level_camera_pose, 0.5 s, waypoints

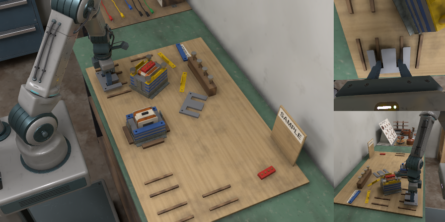R -247 1103 1136, 0 100 1, 41 1 -91, 47. Base. Camera 1138, 0 76 66, 100 1 0
R438776534500600501541501409047 B500500500

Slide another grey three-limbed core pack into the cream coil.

R438776534500600501541501409000
